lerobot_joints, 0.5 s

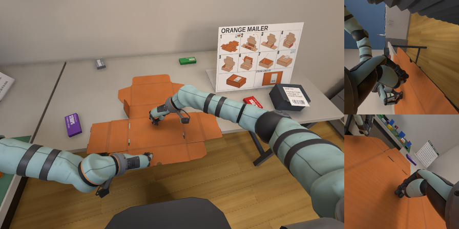R joints 55 30 -60 72 109 -54 -39, 496 -3 12, 2 18 -98, 10 98 18, 0, tips 10 51 98, 17 33 101, 4 34 101. L joints 70 53 -108 130 -2 -44 51, 337 49 41, 58 -13 -81, 11 99 -8, 0, tips 10 -37 101, 18 -39 104, 4 -43 106. Torso joints 286. Base. Head -8 49. Camera 109 -11 587, 59 -10 -80, -15 -99 1
{"right_j1.pos": 54.7, "right_j2.pos": 29.6, "right_j3.pos": -59.6, "right_j4.pos": 72.4, "right_j5.pos": 109.3, "right_j6.pos": -53.5, "right_j7.pos": -39.0, "right_grip.pos": 0, "right_thumb_x.pos": 10.4, "right_thumb_y.pos": 51.1, "right_thumb_z.pos": 98.1, "right_index_x.pos": 16.8, "right_index_y.pos": 33.5, "right_index_z.pos": 101.4, "right_middle_x.pos": 3.7, "right_middle_y.pos": 34.3, "right_middle_z.pos": 100.7, "left_j1.pos": 70.0, "left_j2.pos": 53.0, "left_j3.pos": -107.6, "left_j4.pos": 130.1, "left_j5.pos": -2.3, "left_j6.pos": -43.8, "left_j7.pos": 51.1, "left_grip.pos": 0, "left_thumb_x.pos": 9.6, "left_thumb_y.pos": -36.8, "left_thumb_z.pos": 101.3, "left_index_x.pos": 18.3, "left_index_y.pos": -38.7, "left_index_z.pos": 104.4, "left_middle_x.pos": 3.7, "left_middle_y.pos": -43.0, "left_middle_z.pos": 106.0, "t1.pos": 286.4, "forward.pos": 0.0, "left.pos": 0.0, "turn_left.pos": 0.0, "pan.pos": -8.5, "tilt.pos": 48.5}

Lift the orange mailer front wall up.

{"right_j1.pos": 54.1, "right_j2.pos": 29.2, "right_j3.pos": -59.6, "right_j4.pos": 71.4, "right_j5.pos": 109.1, "right_j6.pos": -53.3, "right_j7.pos": -40.2, "right_grip.pos": 0, "right_thumb_x.pos": 11.0, "right_thumb_y.pos": 39.0, "right_thumb_z.pos": 103.7, "right_index_x.pos": 19.3, "right_index_y.pos": 39.3, "right_index_z.pos": 101.4, "right_middle_x.pos": 2.4, "right_middle_y.pos": 41.3, "right_middle_z.pos": 103.6, "left_j1.pos": 69.3, "left_j2.pos": 52.6, "left_j3.pos": -107.5, "left_j4.pos": 130.4, "left_j5.pos": -3.1, "left_j6.pos": -45.0, "left_j7.pos": 50.7, "left_grip.pos": 0, "left_thumb_x.pos": 10.4, "left_thumb_y.pos": -37.5, "left_thumb_z.pos": 101.8, "left_index_x.pos": 19.3, "left_index_y.pos": -39.7, "left_index_z.pos": 104.4, "left_middle_x.pos": 3.2, "left_middle_y.pos": -40.8, "left_middle_z.pos": 105.4, "t1.pos": 286.0, "forward.pos": 0.1, "left.pos": 0.0, "turn_left.pos": 0.0, "pan.pos": -8.5, "tilt.pos": 48.5}
